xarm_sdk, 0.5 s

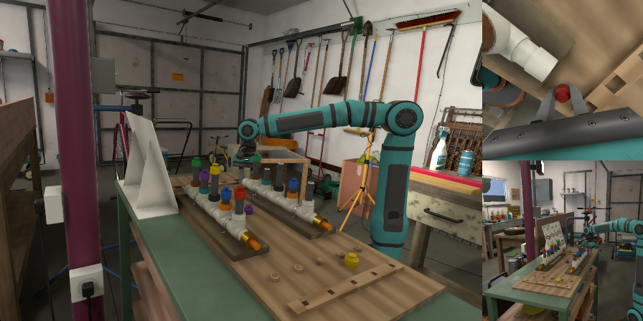R 469 -388 27, 0 0 -100, 74 -67 0, 28. Camera 1126 525 376, -55 -80 -22, -83 55 6
arm.set_servo_cartesian([469.5, -387.9, 27.2, 179.8, -0.1, 48.1])
arm.set_gripper_position(215)

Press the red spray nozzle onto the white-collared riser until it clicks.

arm.set_servo_cartesian([470.8, -384.8, 79.6, 179.9, -0.1, 48.1])
arm.set_gripper_position(8)
